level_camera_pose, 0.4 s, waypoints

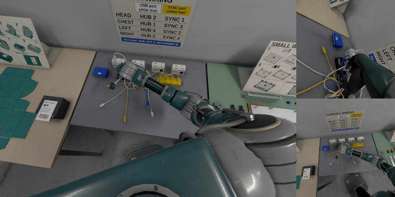R -136 661 444, 13 98 17, -67 -4 74, 8, tips 18 30 107, 18 63 108, 7 43 74, -10 40 66, -22 39 59. Base. Head -18 65. Camera 741, 0 91 41, 100 0 0
R466665361513598517433496574008t500500500i500500500m500500500r500500500l500500500 B500500500 E500500

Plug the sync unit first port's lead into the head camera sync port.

R455668359486599497457497590008t500499500l501500500
